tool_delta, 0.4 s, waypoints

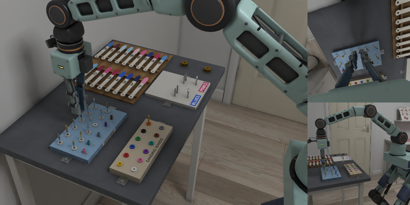R -195 614 772, 0 100 0, 42 0 91, 14. Base. Camera 686, 1 61 79, 100 -2 0

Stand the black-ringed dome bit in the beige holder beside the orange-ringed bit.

R500500518
